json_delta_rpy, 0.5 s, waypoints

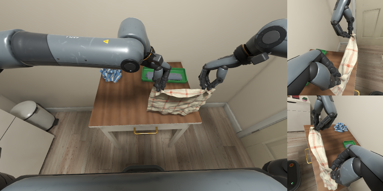R 416 -266 1086, -31 2 -95, 71 67 -22, 0, tips 17 42 121, 24 58 124, 6 56 123, -13 53 121. L 419 -78 1086, -31 -4 -95, -64 75 18, 0, tips 15 -37 124, 24 -50 125, 6 -49 126, -13 -48 121. Base. Head -2 54. Camera 123 -2 1439, 59 -2 -81, -3 -100 0

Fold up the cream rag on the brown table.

{"right": {"position": {"x": -3.2, "y": 0.1, "z": -18.2}, "rotation": {"roll": 0.0, "pitch": -0.4, "yaw": 0.0}, "thumb": {"thumb_x": 1.5, "thumb_y": 9.3, "thumb_z": -3.4}, "index": {"index_x": -1.0, "index_y": -7.4, "index_z": -2.5}, "middle": {"middle_x": 0.0, "middle_y": -1.5, "middle_z": -0.7}, "ring": {"ring_x": -0.2, "ring_y": 0.8, "ring_z": 0.0}}, "left": {"position": {"x": -4.9, "y": -0.1, "z": -18.0}, "thumb": {"thumb_x": 3.7, "thumb_y": -21.7, "thumb_z": -7.6}, "index": {"index_x": -0.8, "index_y": 12.2, "index_z": -4.3}, "middle": {"middle_x": 0.0, "middle_y": 7.3, "middle_z": -3.7}, "ring": {"ring_x": -0.4, "ring_y": 0.1, "ring_z": 0.0}}, "base": {"forward": 0.2, "left": 0.0, "turn_left": 0.0}, "head": {"pan": -0.1, "tilt": 0.0}}
